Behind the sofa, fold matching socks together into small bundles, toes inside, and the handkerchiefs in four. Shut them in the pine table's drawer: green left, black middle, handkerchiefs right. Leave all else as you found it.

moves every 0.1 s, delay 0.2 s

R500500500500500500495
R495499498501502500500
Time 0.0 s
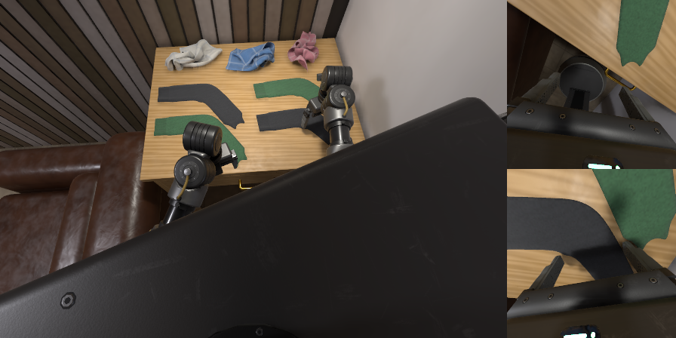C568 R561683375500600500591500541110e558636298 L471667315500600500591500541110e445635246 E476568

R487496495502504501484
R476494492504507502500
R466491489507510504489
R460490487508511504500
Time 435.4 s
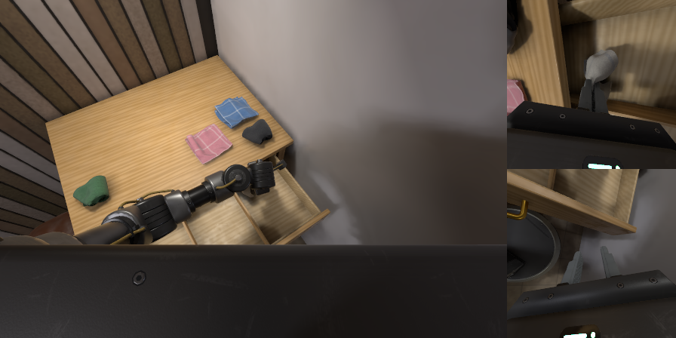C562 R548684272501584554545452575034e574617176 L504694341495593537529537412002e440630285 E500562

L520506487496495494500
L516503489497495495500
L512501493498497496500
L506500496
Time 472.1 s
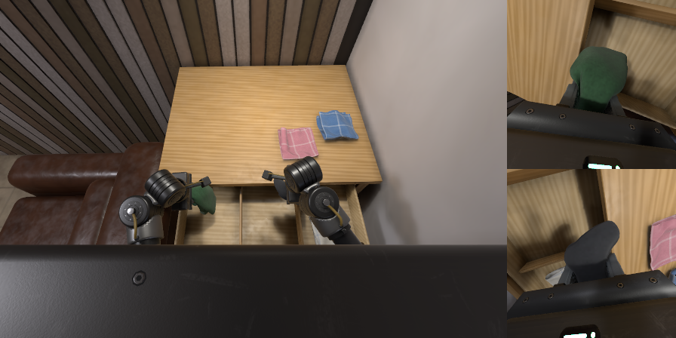C562 R528677322499598519499481598041e572641249 L447681321505595532507531405041e445641235 E500562

R477502489 L498502491
R478503490501500502500 L498503490
R478504489 L498503490501500499500
R478504488500499502500 L498503489
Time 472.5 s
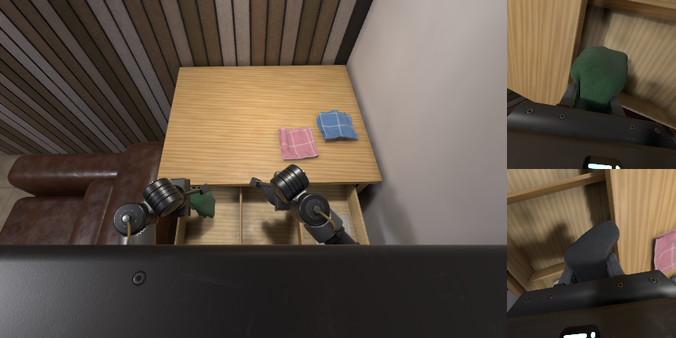C562 R519678318498598521499479598041e573641251 L447681318505594534506534406041e438642229 E500562

R478505488 L498503489501501500500
R478507488 L498505489
R480509489499500502500 L498506490499501501500
R480510489 L498507491498501500500
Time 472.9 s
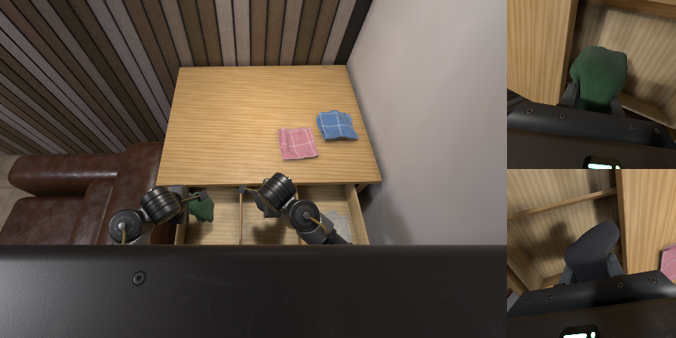C562 R510681313496598522499478598041e571641253 L446683313506593535505535406041e428641225 E500562

R481511488499500502500 L498508491497502500500
R483512488499500502500 L498508490497502501500
R486511490 L498507492
R489508493499499501500 L498505494498501501500
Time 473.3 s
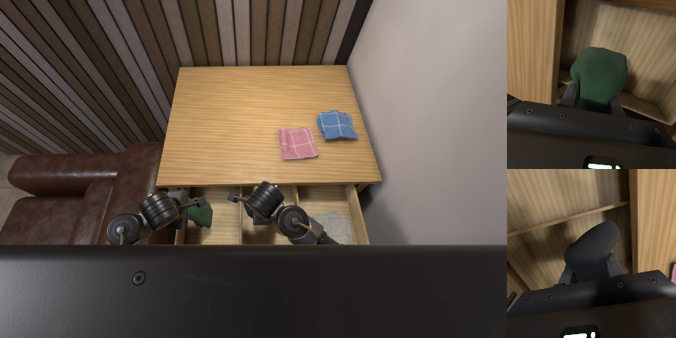C562 R502685308494598520500480598041e568641252 L445686309506595532503532405041e428640222 E500562

R494504497 L498503497
R498501498
L501500500500500500500
hold
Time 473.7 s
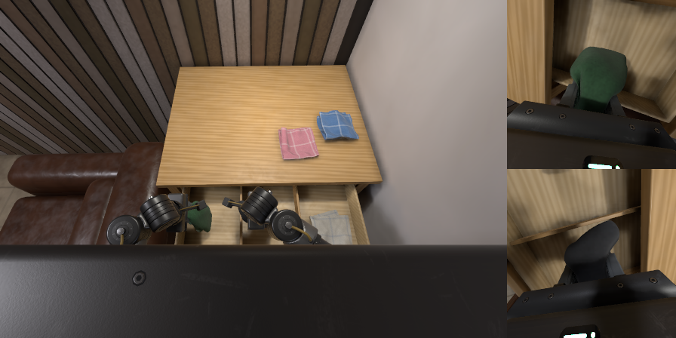C562 R500687306493598519499481598041e568641252 L444687308505595530502530405041e427640222 E500562

hold
hold
hold
hold
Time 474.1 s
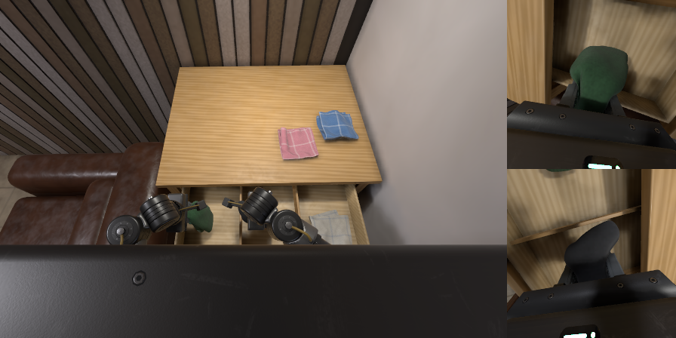C562 R500687306493598519499481598041e568641252 L445687308505595530502530405041e427640222 E500562

hold
hold
hold
hold
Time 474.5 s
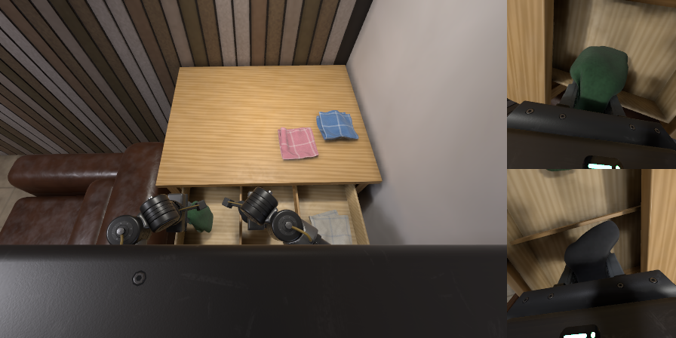C562 R499687306493598519499481598041e567641252 L444687308505595530502530405041e427640222 E500562

hold
hold
hold
hold
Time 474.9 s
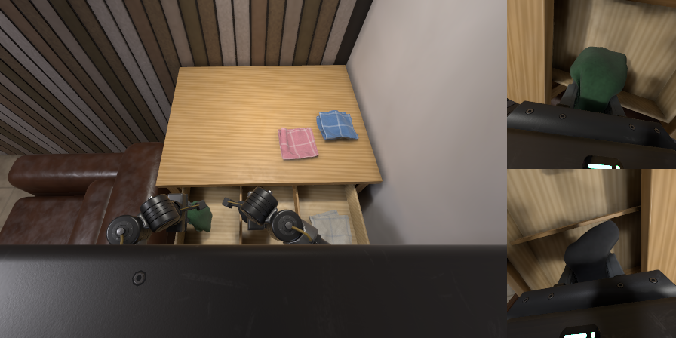C562 R499687306493598519499481598041e567641252 L444687308505595530502530405041e427640222 E500562

hold
hold
hold
hold
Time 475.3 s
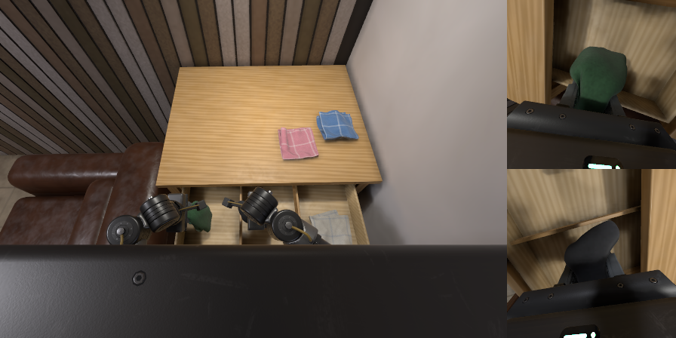C562 R500687306493598519499481598041e567641252 L444687308505595530502530405041e427640222 E500562

hold
hold
hold
hold
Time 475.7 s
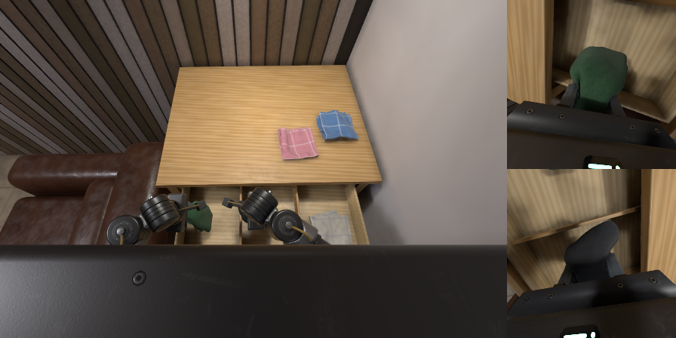C562 R500687306493598519499481598041e567641252 L444687308505595530502530405041e427640222 E500562

hold
hold
hold
hold
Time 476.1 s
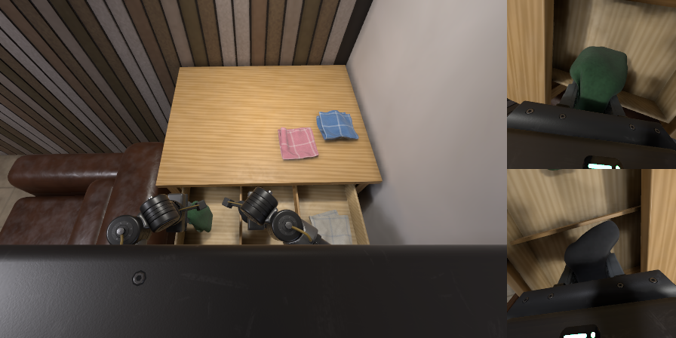C562 R500687306493598519499481598041e567641252 L444687308505595530502530405041e427640222 E500562

hold
R501504500 L501504499499500500500
R502509500500501500500 L502508498497500500500
R504514500499501500500 L504513498496500500500
R506516499 L508516497495500499500
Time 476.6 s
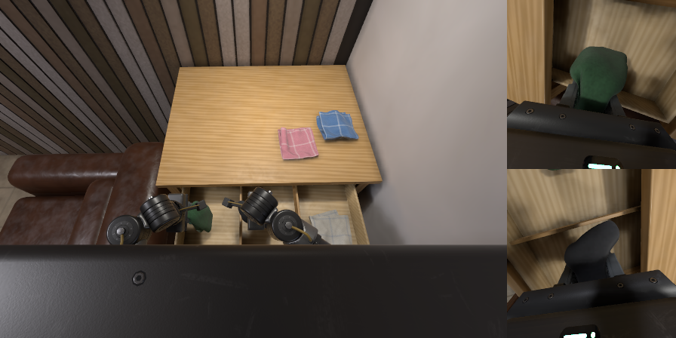C562 R500688306493598519499481598041e567641252 L445688308505595529502529404041e426640223 E500562

R508517499499500500500 L509518497495500500500
R509517499499500499500 L511517497495500500500
R511516499 L512516497496500500500
R513515499499500499500 L514515498496500499500
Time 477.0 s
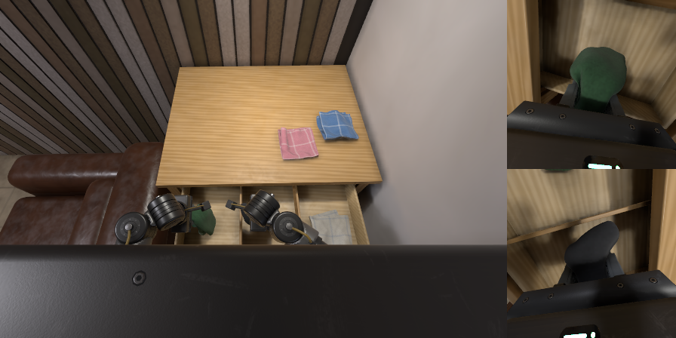C562 R502695306493598518500482598041e568642249 L448695307505597523502523403041e422640226 E500562

R514515498498500499500 L514515498496500500500
R514514498 L515514498497500500500
R514514498498500500500 L514513498497500500500
R514513499 L514513497496501500500
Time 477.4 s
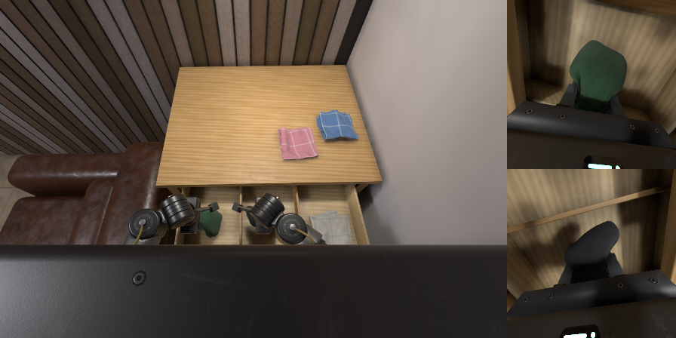C562 R507701305494599516499484599041e569642245 L453701306506598517502517401041e419640231 E500562

R513513498498500499500 L515513498496500500500
R515513498 L516513497497500501500
R515513498498500500500 L516513498497500501500
R516513498498500500500 L515512498497500502500
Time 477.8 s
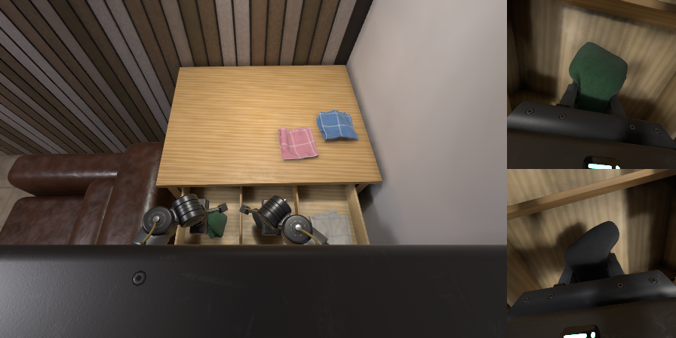C562 R513707305495599513499487599041e570642242 L459707305505599512502512401041e419641236 E500562

R514512499497500500500 L516511499498500502500
R515511499497500499500 L516511499498500502500
R513509499 L513509499498500502500
R510506499498500500500 L509507499
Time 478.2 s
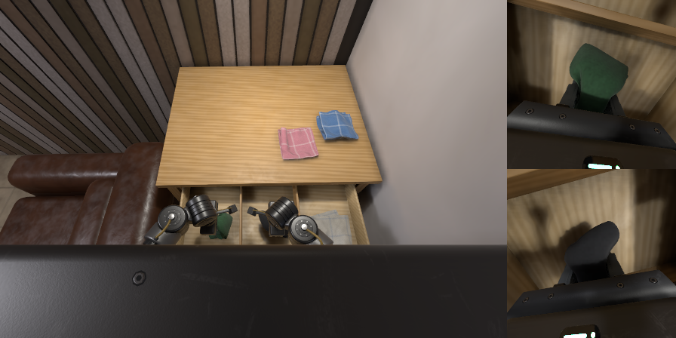C562 R519712304495599510499490599041e569642239 L465712304502600509501509400041e420641242 E500562

R505503499 L505503500
R501501500
hold
hold
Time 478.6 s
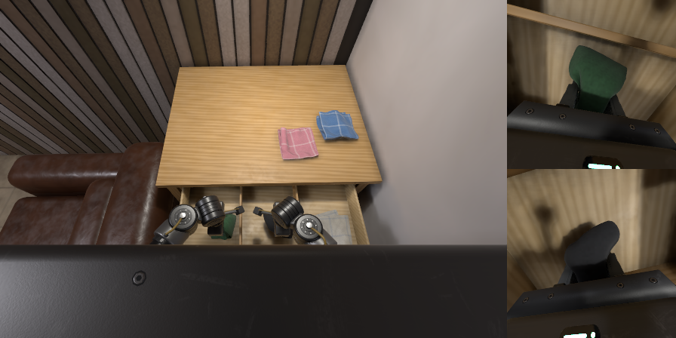C562 R522714304495600508499492600041e569642238 L469714304501600507501507400041e421641244 E500562

L500500499
R500500500500500499500 L500501496499500500500
R500501500499500499511 L500501493498500500507
L501501491
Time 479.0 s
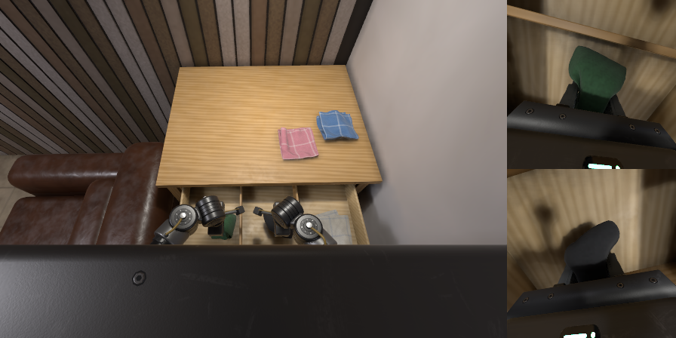C562 R522714304496600508499492600041e569642238 L469714304501600507501507400041e421641243 E500562

R500500500500500500525 L500501492499500500524
L499501494
R500500500500500500515 L500500497500500500518
hold
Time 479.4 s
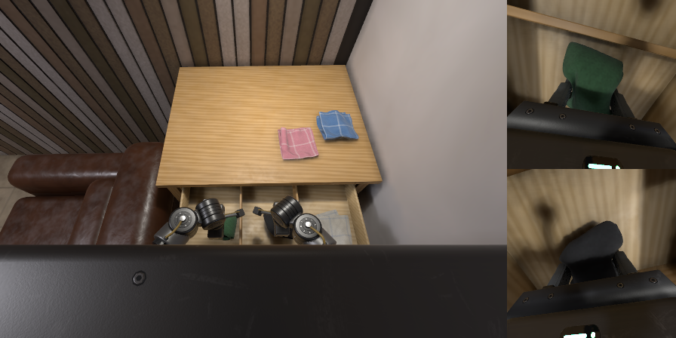C562 R522715304496600507499493600066e569642239 L469715301501600505501505400065e422641241 E500562

hold
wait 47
R500500500500500500516 L500500500500500500516
hold
hold
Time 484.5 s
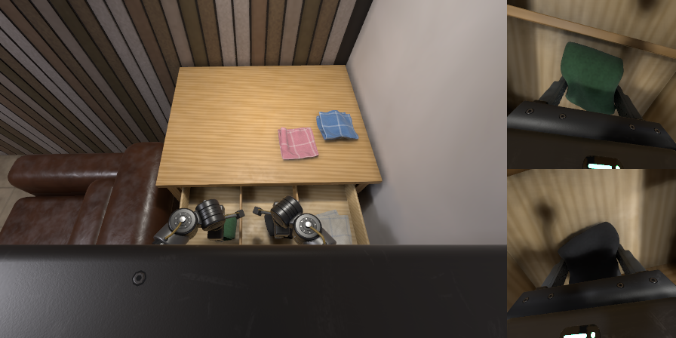C562 R522715304496600507499493600080e569642239 L469715300501600505501505400080e421641241 E500562

hold
hold
hold
R500500500500500500514 L500500500500500500514
